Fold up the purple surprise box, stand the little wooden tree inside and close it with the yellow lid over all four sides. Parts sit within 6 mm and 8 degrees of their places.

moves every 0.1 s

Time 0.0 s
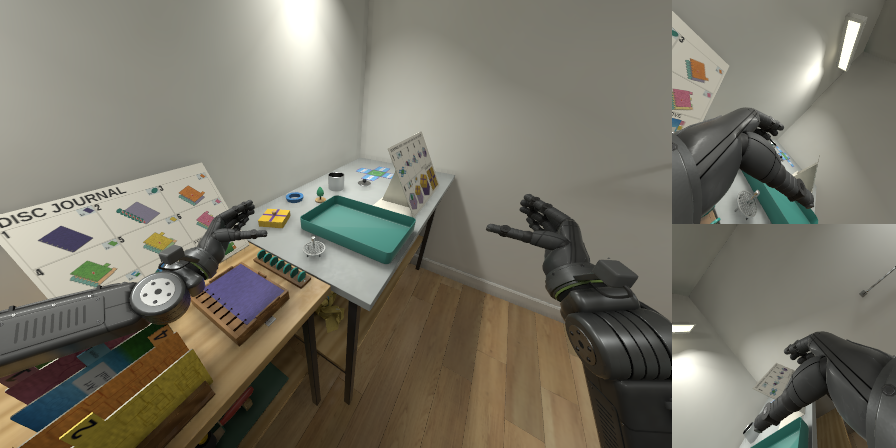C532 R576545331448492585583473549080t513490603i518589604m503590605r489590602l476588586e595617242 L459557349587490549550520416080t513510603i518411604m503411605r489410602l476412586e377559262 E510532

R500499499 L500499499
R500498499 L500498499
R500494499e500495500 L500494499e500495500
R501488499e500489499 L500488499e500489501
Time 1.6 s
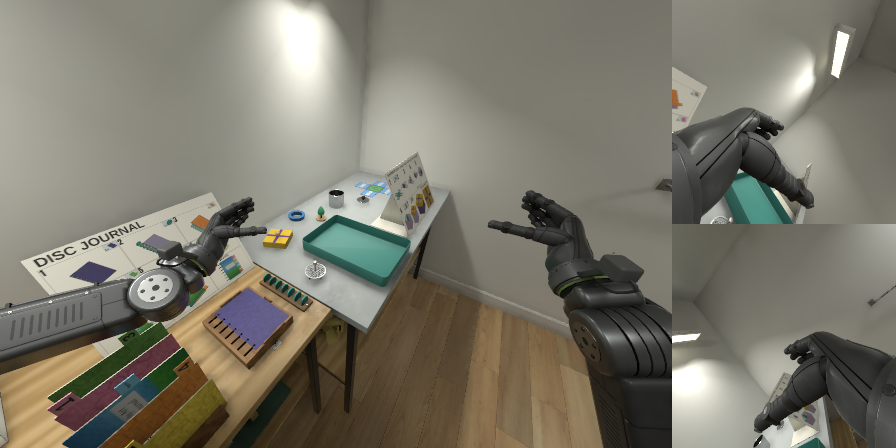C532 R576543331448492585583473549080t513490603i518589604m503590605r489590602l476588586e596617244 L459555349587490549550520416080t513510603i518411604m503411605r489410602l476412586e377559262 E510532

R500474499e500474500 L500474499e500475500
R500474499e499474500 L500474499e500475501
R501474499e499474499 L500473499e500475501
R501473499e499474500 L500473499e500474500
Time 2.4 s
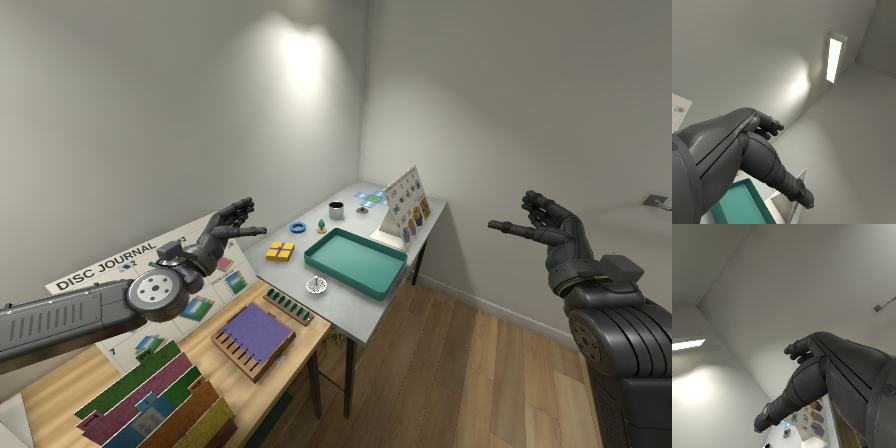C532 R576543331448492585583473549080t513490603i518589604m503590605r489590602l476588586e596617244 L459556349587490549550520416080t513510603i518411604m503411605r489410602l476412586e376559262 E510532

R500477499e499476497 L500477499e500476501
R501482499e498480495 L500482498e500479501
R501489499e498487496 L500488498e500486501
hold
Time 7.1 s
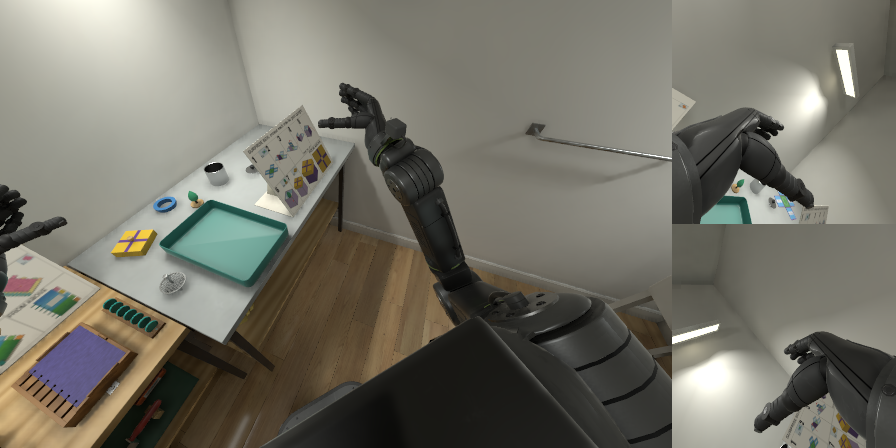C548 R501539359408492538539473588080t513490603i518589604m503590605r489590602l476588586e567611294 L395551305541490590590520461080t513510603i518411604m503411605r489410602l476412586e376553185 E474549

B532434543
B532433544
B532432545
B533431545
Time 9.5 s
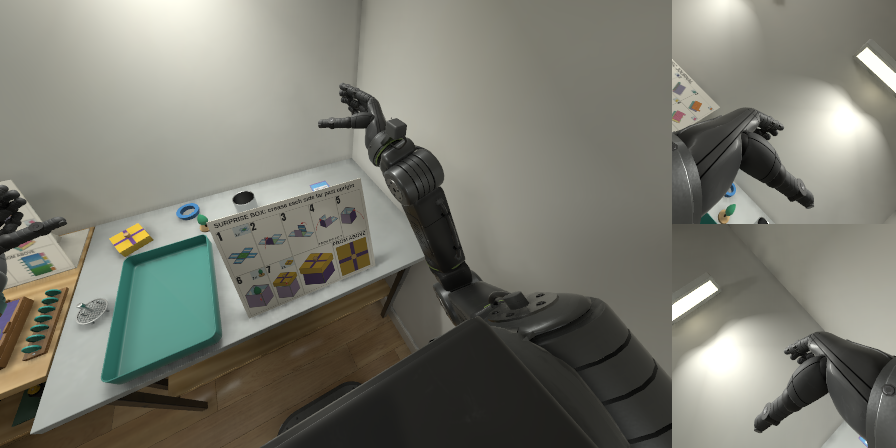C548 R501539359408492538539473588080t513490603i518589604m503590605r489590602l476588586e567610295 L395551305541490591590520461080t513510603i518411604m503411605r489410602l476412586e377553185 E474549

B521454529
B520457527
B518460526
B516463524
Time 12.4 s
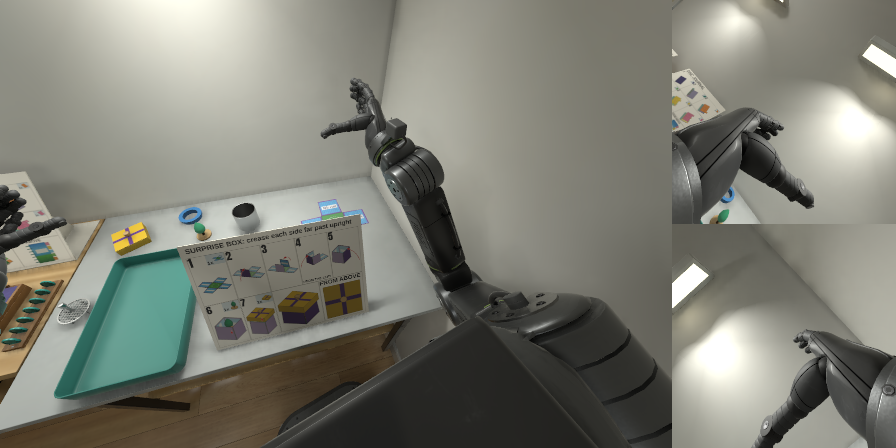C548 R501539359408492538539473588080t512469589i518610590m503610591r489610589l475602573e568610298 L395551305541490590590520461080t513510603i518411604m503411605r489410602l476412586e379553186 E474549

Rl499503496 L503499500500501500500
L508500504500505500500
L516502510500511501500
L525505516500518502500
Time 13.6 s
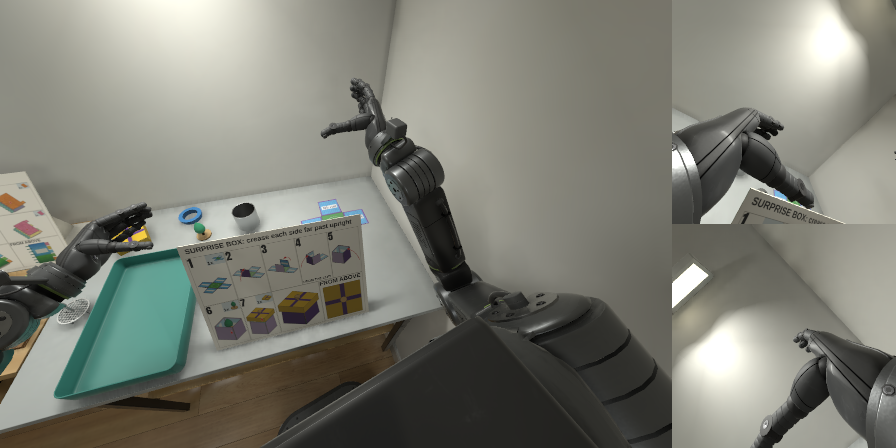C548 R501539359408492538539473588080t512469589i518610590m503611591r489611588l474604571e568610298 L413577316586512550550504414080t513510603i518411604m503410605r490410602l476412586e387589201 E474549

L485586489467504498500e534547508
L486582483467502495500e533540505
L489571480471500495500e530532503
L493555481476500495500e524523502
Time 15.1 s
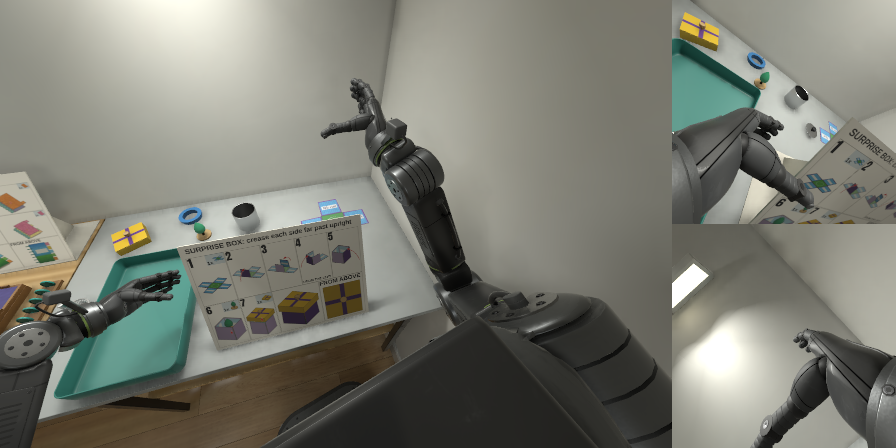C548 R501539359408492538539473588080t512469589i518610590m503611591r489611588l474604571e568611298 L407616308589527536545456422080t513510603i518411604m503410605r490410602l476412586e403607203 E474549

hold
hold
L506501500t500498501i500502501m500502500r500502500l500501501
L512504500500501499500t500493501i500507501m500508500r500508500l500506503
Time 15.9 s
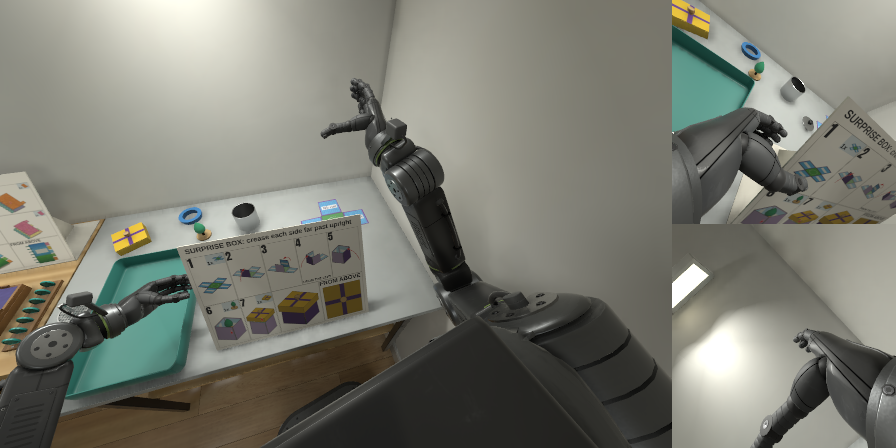C548 R501539359408492538539473588080t512469589i518610590m503611591r489611588l474604571e568611298 L415619308590526534543455421055t513495604i518427605m503427605r490427602l476422590e405609202 E474549

L522508500500502499500t500486500i500512500m500512500r500512500l501513502
L518507499t500487500i500512500m500512500r500512500l500514501
L512504499500501499500t500499500i500502500m500502500r500506500l500508500
L506502499t500490498i500505499m500503499r500506500l500507500
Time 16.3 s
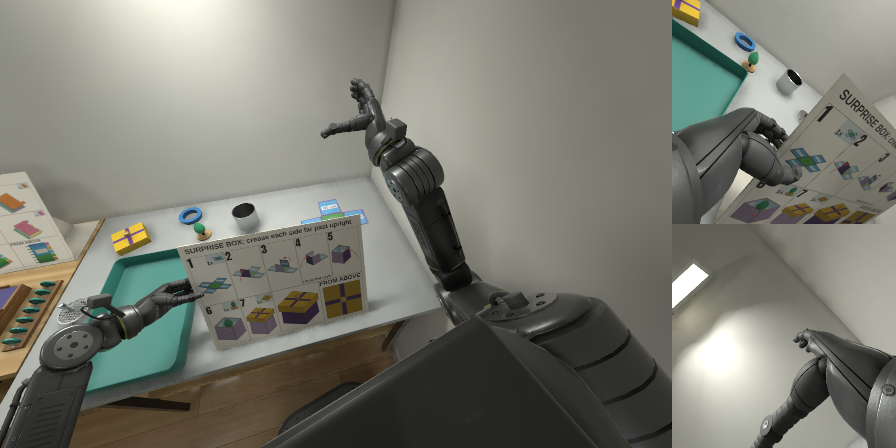C548 R501539359408492538539473588080t512469589i518610590m503611591r489611588l474604571e568611298 L421621308591525533541455421034t513484605i518438606m503437605r490439602l477436592e407611202 E474549

Lt499500500i500503500m500502500r500502500l500501500
Lt500497500i500505500m500505500r500503500l500503500
Li500501500m500502500r500501500
Lt502483496i500508498m500504499
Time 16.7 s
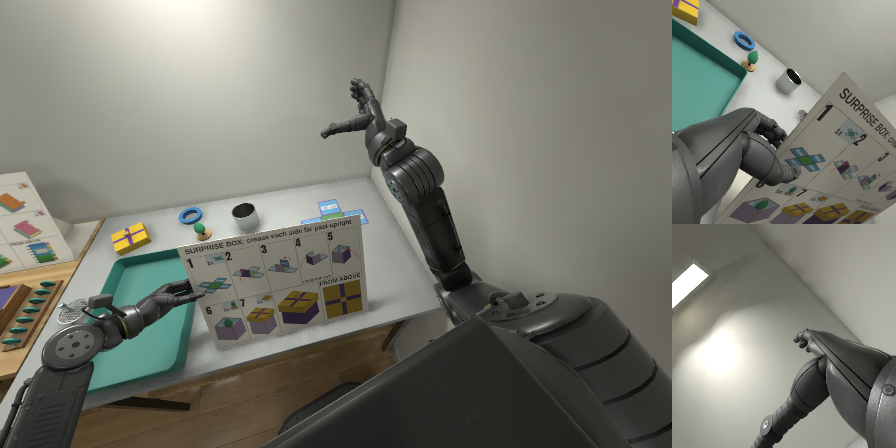C548 R501539359408492538539473588080t512469589i518610590m503611591r489611588l474604571e568611298 L421621308591525532541455421026t513480604i518442605m503441605r490442602l477440592e408611202 E474549

Lt500496500i500505500m500504500r500505500l500504500
Lt500498500l500505500
Lt499502502i500502501m500504501r500505500l500505500
Li500504500m500504500r500505500l500506500
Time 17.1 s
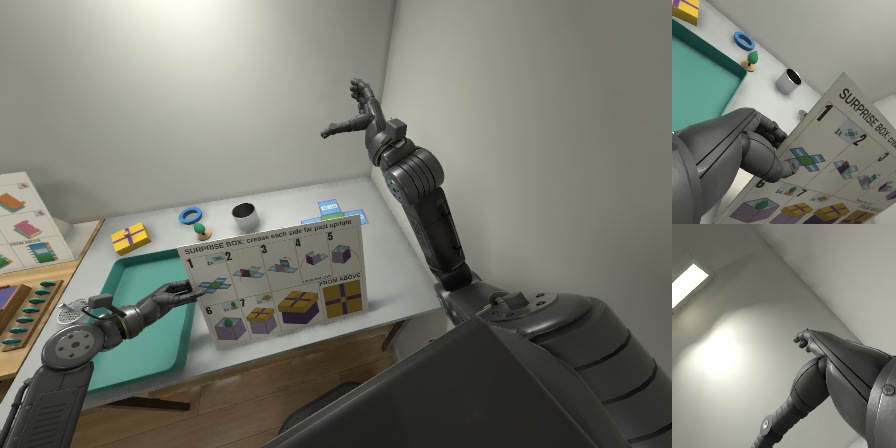C548 R501539359408492538539473588080t512469589i518610590m503611591r489611588l474604571e568611298 L421621308591525532541455421016t513475604i518447605m503445605r490446602l477444592e408611202 E474549

Lt500497500i500505500m500505500r500505500l500506500
Lt500495500i500505500m500505500r500505500l500506500
Lt500495500i500505500m500505500r500505500l500506500
Lt500496500i500505500m500505500r500505500l500506500
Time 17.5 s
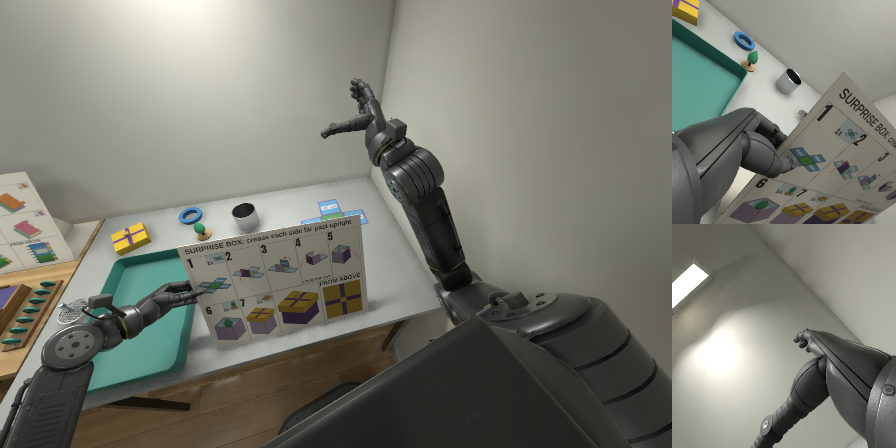C548 R501539359408492538539473588080t512469589i518610590m503611591r489611588l474604571e568611298 L421621308591525532541455421005t513470605i518453606m504452605r490453602l476452592e408611202 E474549

Lt500495500i500505500m500505500r500506500
Lt500495500i500504500m500505500l501500499
L500499499t500497499i500502499m500500499r500505499l501502499
L499499499t501492497i500504498m500500499r500503499
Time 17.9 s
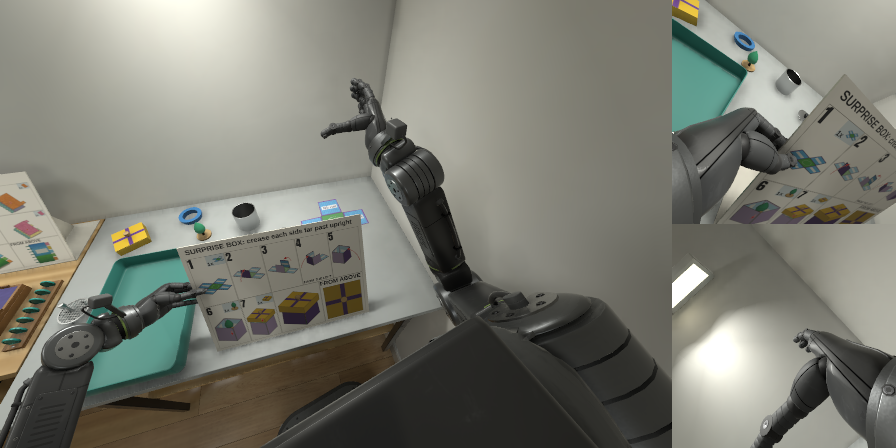C548 R501539359408492538539473588080t512469589i518610590m503611591r489611588l474604571e568611298 L421621308591525532541455421001t512470605i518457606m503455605r489457603l477455592e408611202 E474549

L496499498t501487495i499506497m500501499r501504498l501500500
L492499497t502484494i499505497m500502499l501500500
L488499496t502485494i499505497
L486499496i500505497r500502499
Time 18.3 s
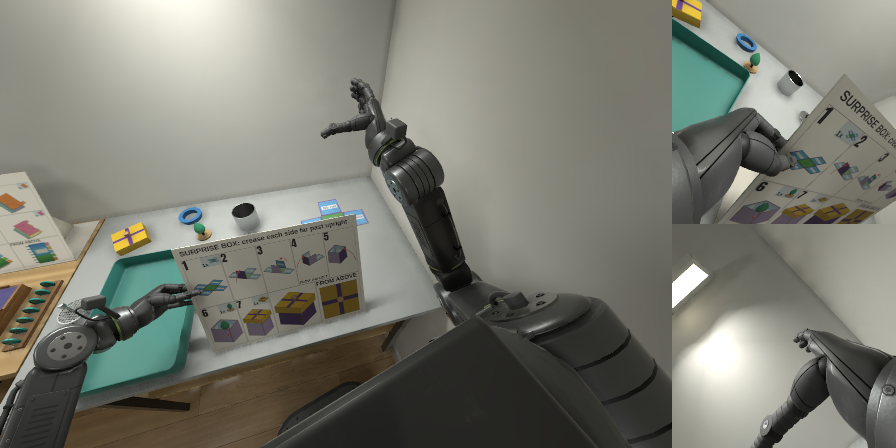C548 R501539359408492538539473588080t512469589i518610590m503611591r489611588l474604571e568611298 L419621307591525532540455421000t512469605i517458605m503456604r490457603l477455592e407611201 E474549

L484499495t502486495
L484499495
L486499495
L489499497
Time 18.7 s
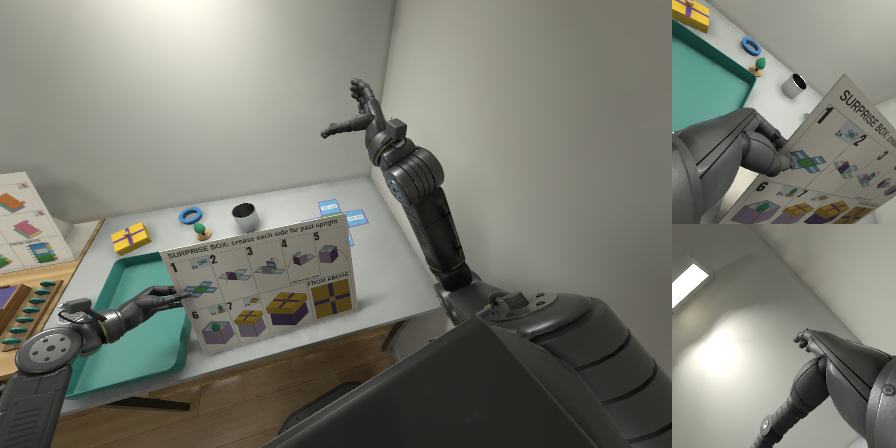C548 R501539359408492538539473588080t512469589i518610590m503611591r489611588l474604571e568610298 L413621306591525532540455421000t512469605i518458605m503456604r489457603l478455591e405609201 E474549

L493500498
hold
hold
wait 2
R501501502500501499500
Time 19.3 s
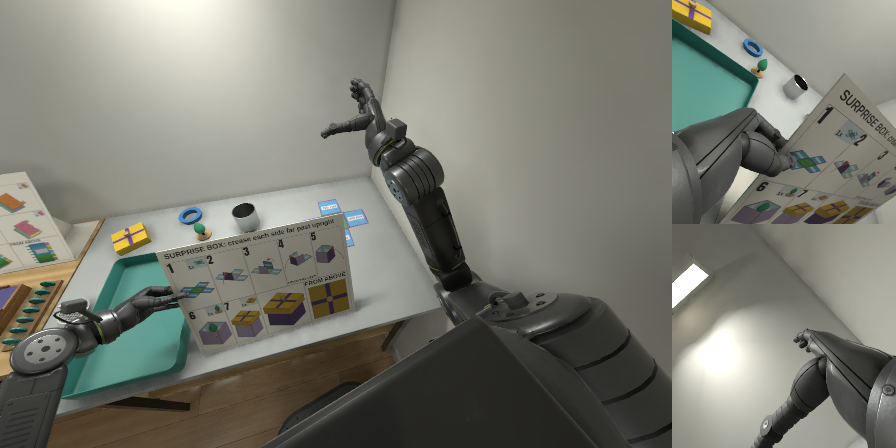C548 R501539359408492538539473588080t512469589i518610590m503611591r489611588l474604571e568611298 L411621306591525532540454421000t512469605i518458605m503457604r489457603l478455591e405609201 E474549

R501506508500502495500e497500501
R501513518501504490500e495501502
R500523529501507483500e492501503
R501533540501509476500e489501504 L500499499
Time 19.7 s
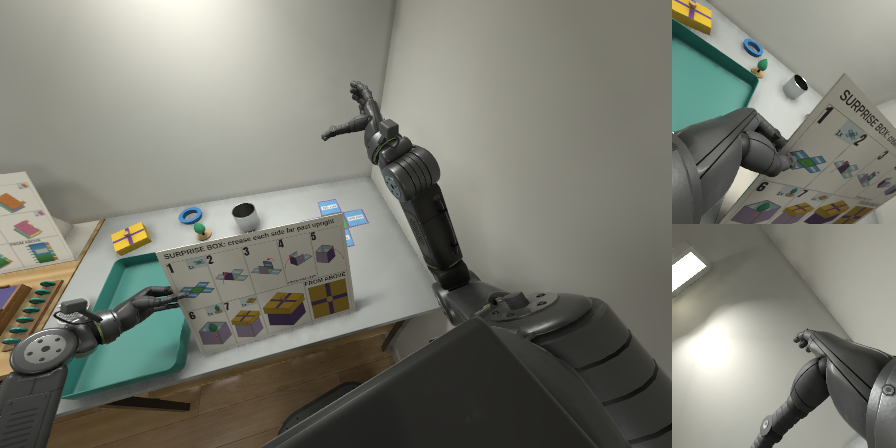C548 R501542363409499541539469587080t512469589i518610590m503611591r489611588l474604571e567611298 L411621306591525532540454421000t513469605i518458605m503457604r489457603l478455591e405609201 E474549

R501544548501509470500e486501505
R502554554500508464500e483501505
R503565556499507459500e480501506
R504575555499504454500e478500506
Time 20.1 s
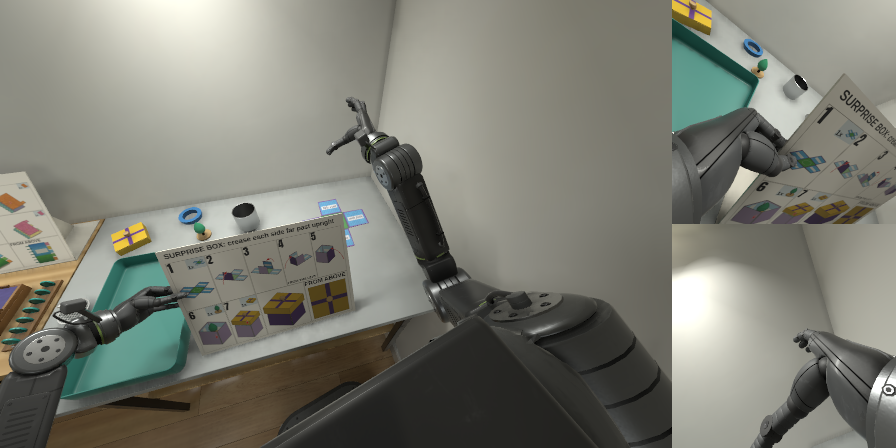C548 R501561383421535550532453582080t512469589i518610590m503611591r489611588l474604571e562611300 L411621306591525532541454421000t512469605i518458605m503457604r489457603l478455591e405609201 E474549

R503584552498500450500e476500507
R503591546497495448500e475499507
R502595537496490447500e474498508
R501597528495485448500e474498507
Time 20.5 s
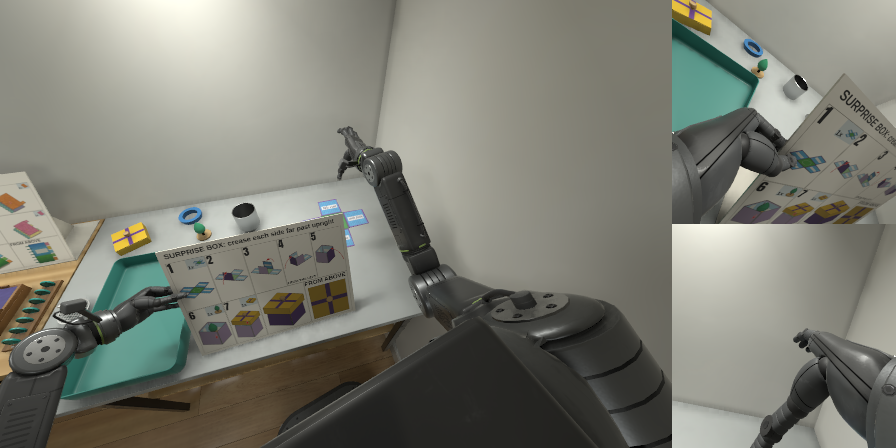C548 R503589398448571548503446584080t512469589i518610590m503611591r489611588l474604571e554611302 L411621305591525532541454421000t513469605i518458605m503457604r489457603l478455591e405609201 E474549

R499595518495481450500e475497507 Li500504498
R497591509495477453500e475496507
R496584501495474458500e477495506
R495576495496472463500e478495505
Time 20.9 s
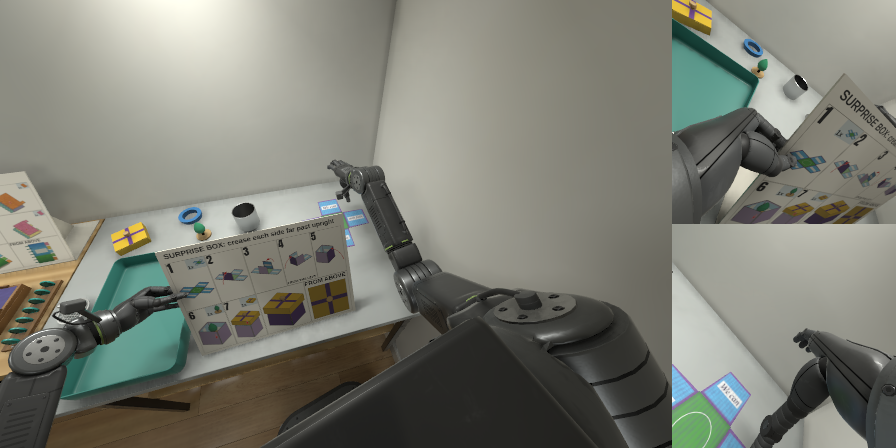C548 R504622405487592536456462581080t512469589i518610590m503611591r489611588l474604571e546609304 L411621305591525532541454421000t513469605i518458605m503457604r489457603l478455591e405609201 E474549

R494566490496472469500e481495505
R493555488497475474500e483496504
R494543488497478480500e486496504
R495532490498483486500e489496503
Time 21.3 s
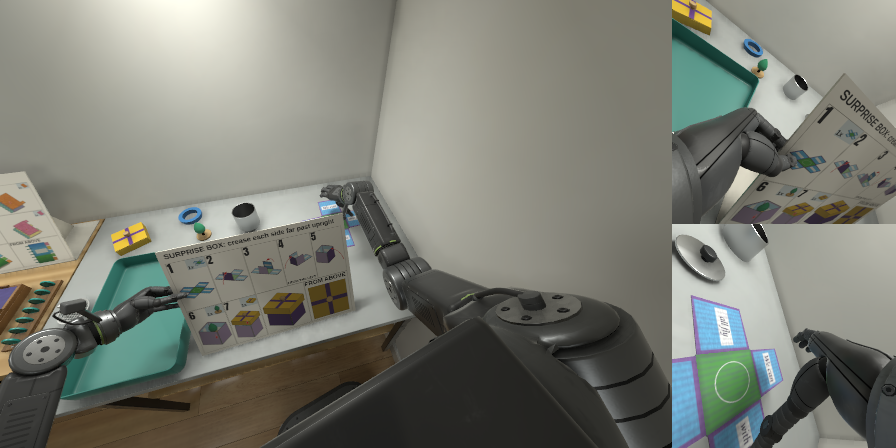C548 R502646401513594531421491560080t512469589i518610590m503611591r489611588l474604571e541608305 L411621305591525532540454421000t513469605i518458605m503457604r489457603l478455591e405609201 E474549

R497520492498488491500e493497503
R499511495499494495500e496498502
Re498498501
hold
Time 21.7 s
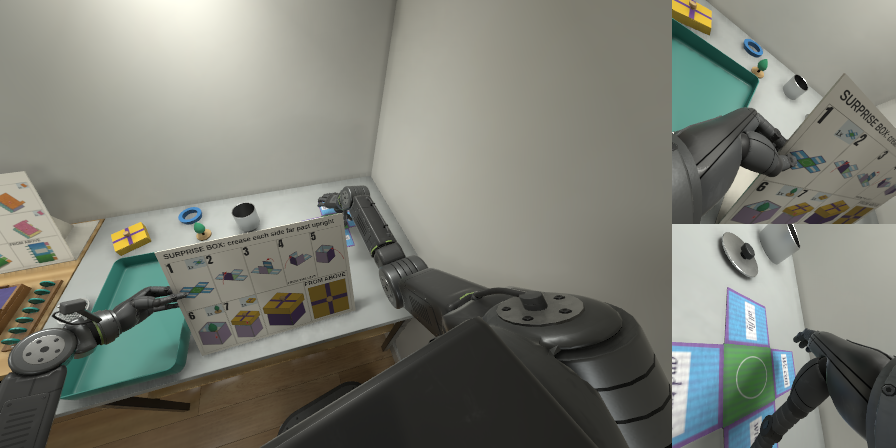C548 R501651399517593531414498552080t512469589i518610590m503611591r489611588l474604571e539608306 L411621305591525532540454421000t513469605i518458605m503457604r489457603l478455591e405609201 E474549

L501499499
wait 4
R502498499
hold
hold
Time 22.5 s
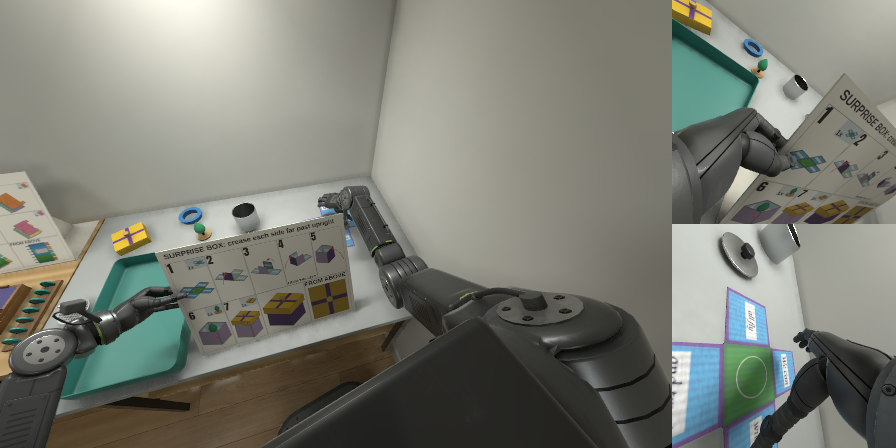C548 R501652399517593531414498552080t512469589i518610590m503611591r489611588l474604571e539608306 L411621305591525532540454421000t513469605i518458605m503457604r489457603l478455591e405609201 E474549

hold
R501505499
R501512499e505498503
R500520499e505497504
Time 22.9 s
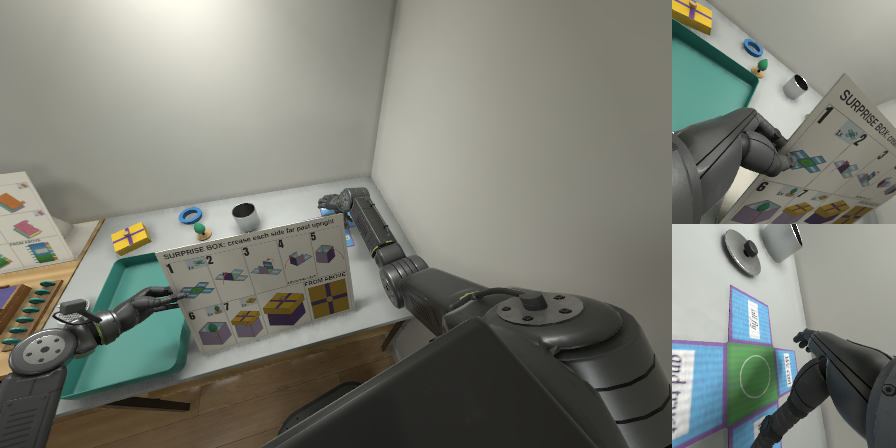C548 R501654399517593531414499552080t512469589i518610590m503611591r489611588l474604571e540608306 L412621305591525532540454421000t513469605i518458605m503457604r489457603l478455591e405609201 E474549

R501524499e502497504
R501523500
R501520499
R500515499
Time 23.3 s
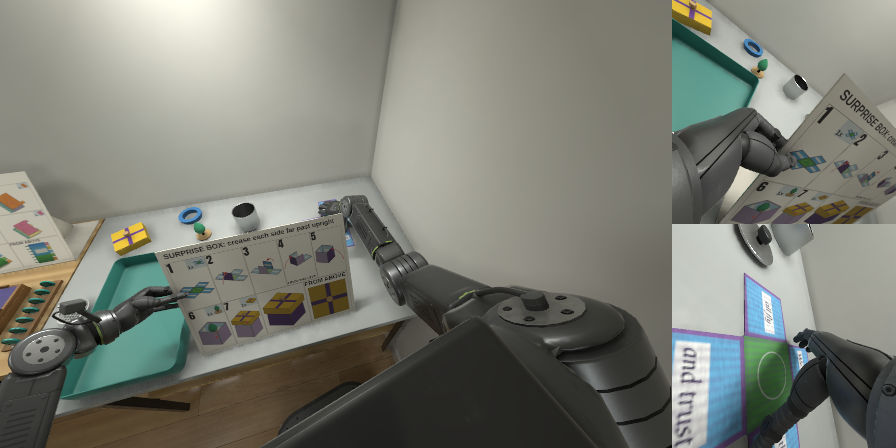C548 R501662399517593531414498552080t512469589i518610590m503611591r489611588l474604571e540607307 L411621305591525532540454421000t513469605i518458605m503457604r489457603l478455591e405609201 E474549

R502511498501500500500
R510506496
R521502493502500499500
R532500490503500499500
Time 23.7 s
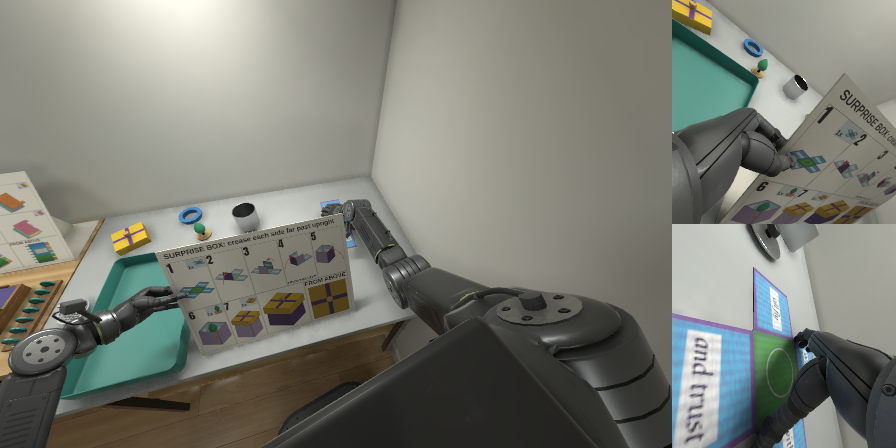C548 R504664399518593532414498552080t512469589i518610589m503611591r489611588l474604571e542608306 L412621305591525532540454421000t513469605i518458605m503456604r489457603l478455591e405609201 E474549

R539500488503500499500
R544500487503500498500t501500500 Lt502486495i499504498m500502499r501503499
R545500486503499498500
R544500485504499498500
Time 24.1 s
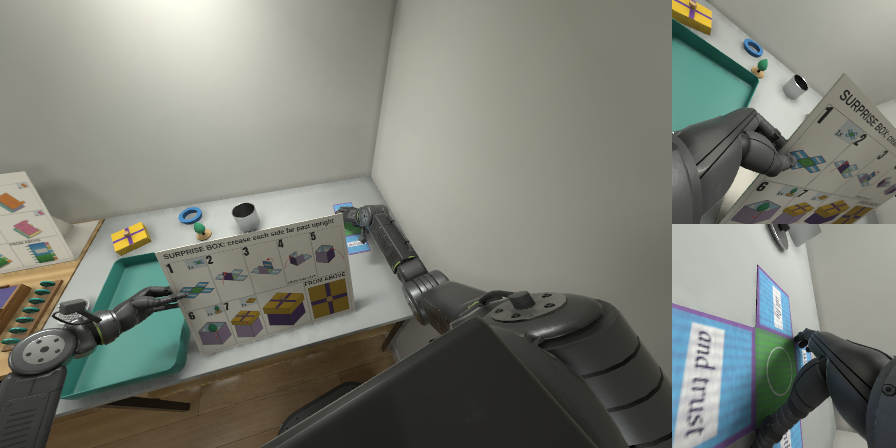C548 R518664395519591536414498551080t513469589i518610589m503611591r489611588l474604571e552613299 L411621305591525532540455421000t513469604i518458605m503457604r489457603l478455591e405609201 E474549

R542500483504500498500
R537500477504500498500
R531500472504500498500
R524500469504500498500
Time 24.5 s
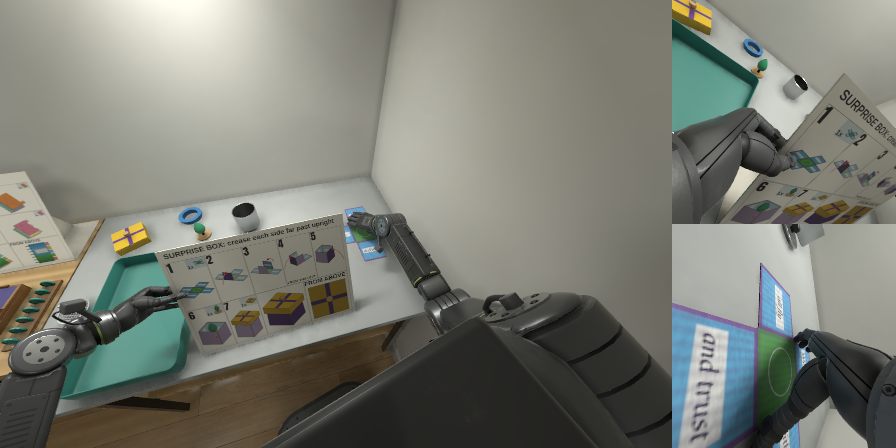C548 R531664387522589541414498551080t512469589i518610589m503611591r489611588l474604571e563616290 L411621305591525532540455421000t513469605i517458605m503457604r490458603l478455591e405609201 E474549

R517500471504500498500e516509468
R510500480e508506478
hold
hold
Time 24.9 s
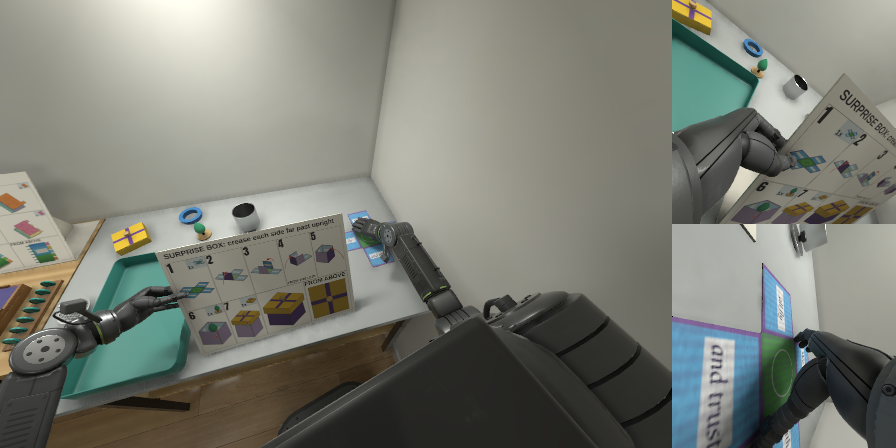C548 R534664381523587543414498551080t512469589i517610589m503611591r489611588l474604571e567619282 L411621306591525532540455421000t513469605i517458605m503457604r490458603l478455591e405609201 E474549

hold
R504500490501501499500 Lt502489496i500503498m500501499r500502499
R507500481502501499500 Lt501496499i500501500m500501500r500501500
R510500470503502498500i501499501 Lt500501500i500499500m500499500r500499500l500499500
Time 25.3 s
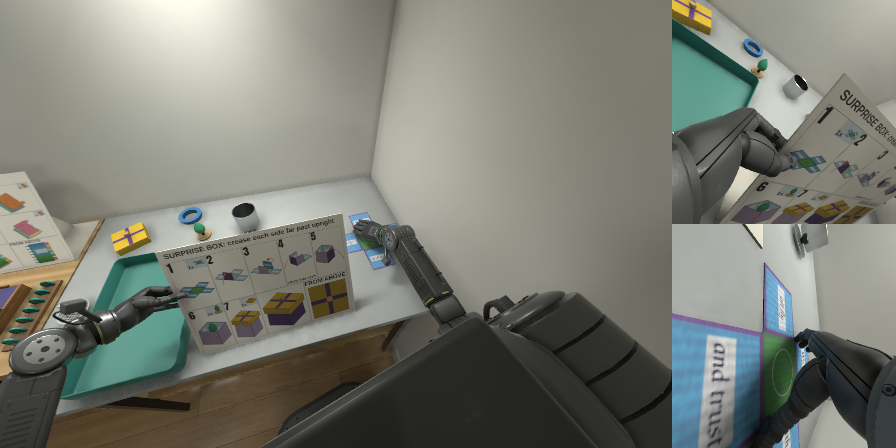C548 R536664377524586544414498552080t512469589i517611589m503611591r489611588l474604571e568620278 L411621305591525532540455421000t513470605i518458606m503457604r489457603l478455591e405609201 E474549

R512500463504502498500t502500500 Lt500501500i500498501m500498500r500498500l500498500
R512500459504501498500 L500499499t500502500i500498501m500497500r500498500l500497500
R512500458504501498500 L497499498t500502500i500497501m500497500r500497500l500497500
R512501458504501498500e508501455 L492499497t500505499i499492500m500494500r500493500l500494500
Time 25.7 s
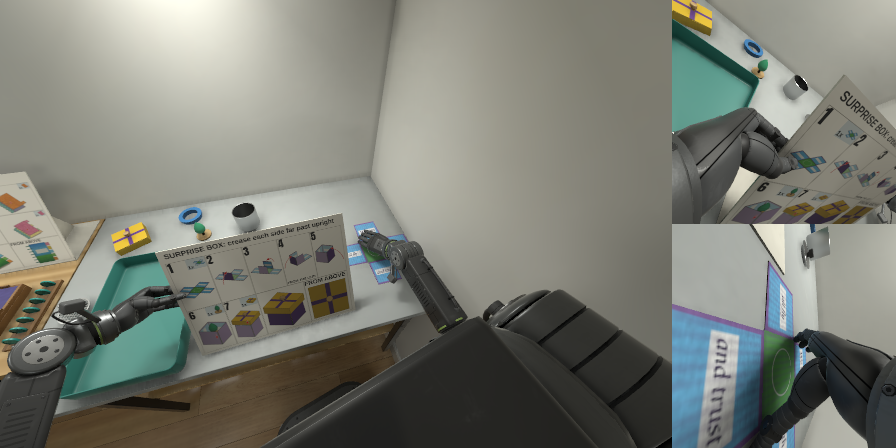C548 R539664364527584548415497553080t513469589i518610589m503611591r489611588l474605571e572621265 L411621305591525532541455421005t512472605i518455606m503454604r489455603l477452591e405609201 E474549

R512501458504500498500i501499501e506499454 L486499495t500510500i500485501m500489501r500486499l498489500
R512501458504500497500e506497454 L481500490500500501500t500514500i500482499m500485501r500483500l500485500
R511500458504500497500e506494455 L479500484501501502500t500510500m500487501r500488500l499488500
R512500458504501497500e506492455 L485500474504504507500t500505500r500493500l501492500
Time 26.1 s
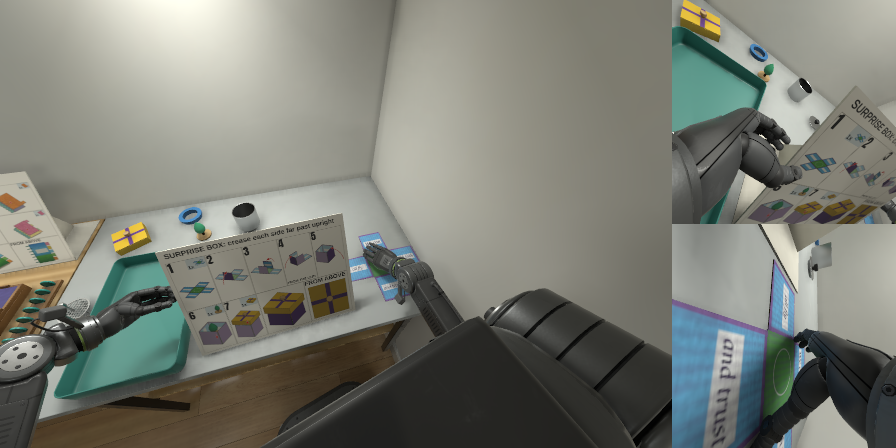C548 R543663350529581551415497553080t513469589i518610589m503611591r489611588l474605571e575620249 L404621302591526532541456420034t512485605i517438606m503438605r489438603l476437592e403607200 E474549

R512500457504501498500e506489455 L494500466508507512500
R512501457504500498500e511484458 L507500459512510517500
R512501457504500498500e514481460 L518501457514513521500
R512501458504500497500t501500499e516478463 L529503462516514523500
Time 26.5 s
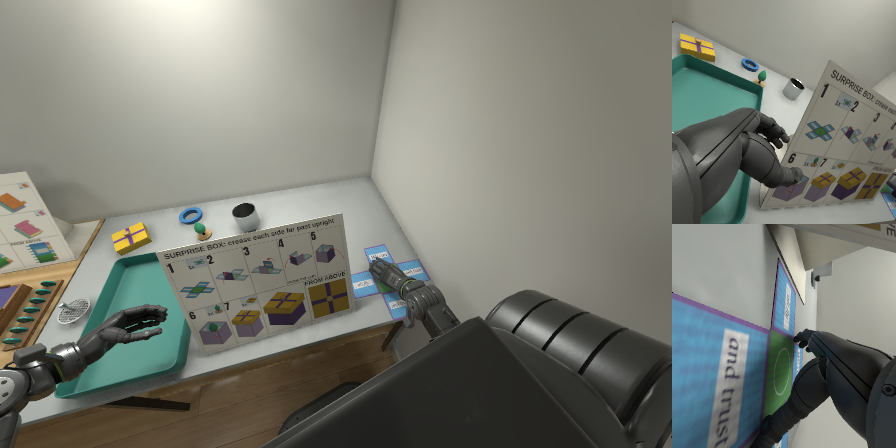C548 R547663336531577555415497553080t513469589i518610590m503611591r489611588l474605571e578615235 L406622288588541526538476411036t512485605i517436605m503436605r489436602l477435592e405606189 E474549

R512501459e512478463 L536505471516515524500
R510500463503500498500t501500500e506480466 L544507484516515524500
R509500469503500498500i500499502e501483470 L550509495516515524500
R506497480e500488480 L554510503516515523500
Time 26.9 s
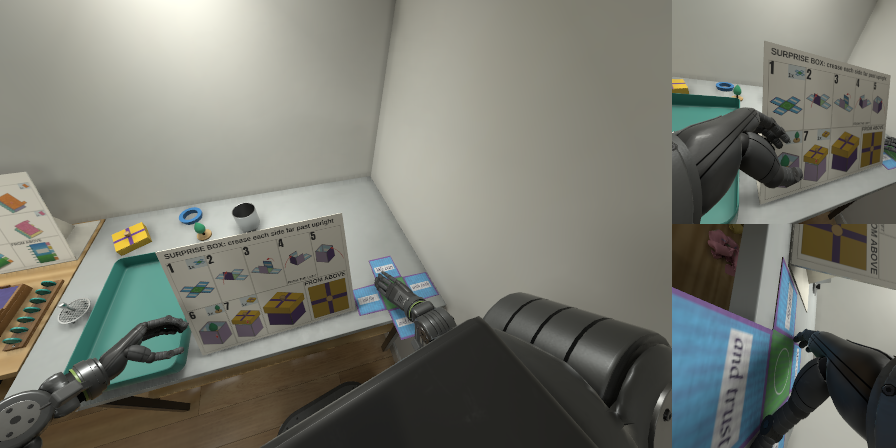C548 R550663325533575557415497553080t513469589i518611590m503611591r489611588l474605570e581609223 L418625283578558522527500404036t512485605i517436605m503436605r489436602l477435592e412607180 E474549

R503492490501501500500e501492489 L556511506516515523500
R500484496498503506500e504494494 L557511507516515523500
R498478497496506514500t499500500i500500499e507493495 L557511507516514524500
R496477496495509522500e508492495 L557511507517514523500
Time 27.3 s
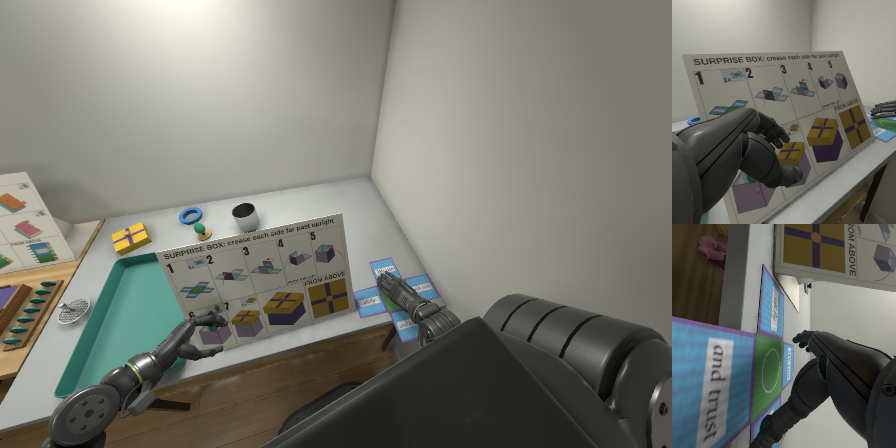C548 R550658322529579555418490557080t513469589i518609591m503611591r489611588l474605570e582606220 L440631285561576522504525403036t512485605i517436605m503436605r489436602l477435592e419611180 E474549

R495481494494512527500 L556511506517514523500
R494485493493513529500 L556512506516514523500
R494486493492513530500 L557512506516514524500
R494487494492513531500 L557512506516514524500e528513507
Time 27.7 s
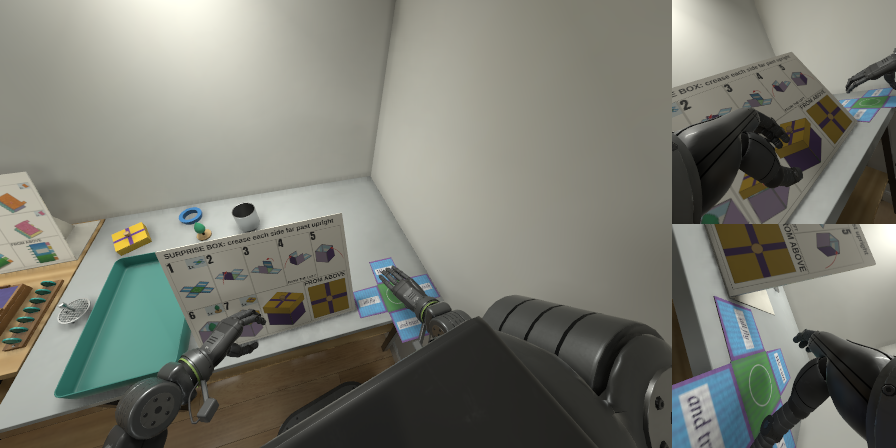C548 R547653319507589544435470570080t513469589i518610590m503611591r489611588l474605570e584603217 L458635288542586530479541411036t512485605i517436605m503436605r489436602l477435592e427615182 E474549

R495488494492513530500 L556512505516514523500e529512507
R496489494493512527500 L550511505514513520500e526510507
R496491495494510523500 L541509504512511517500
R497494497497506515500 L526506502508507511500
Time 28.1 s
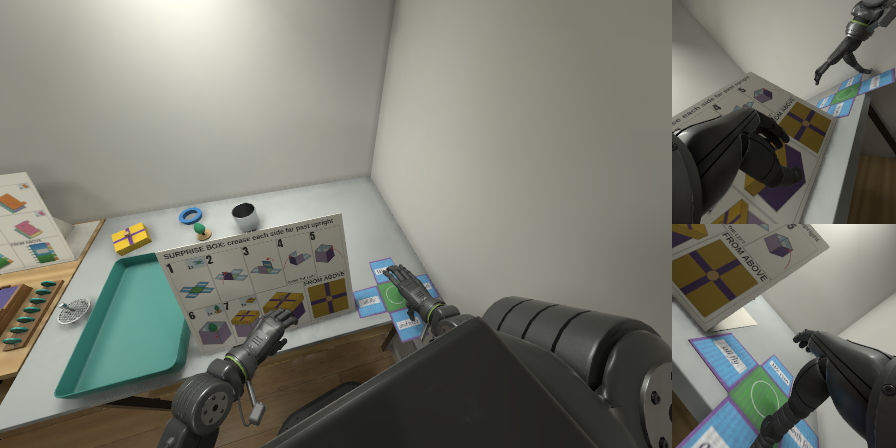C548 R544649317484591537456459580080t513469589i518610590m503611591r489611588l474605570e585600215 L474639290526588539456547424036t512485605i517436605m503436605r489436602l477435592e436619184 E474549

hold
hold
L500500500
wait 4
R498500500 L499501500
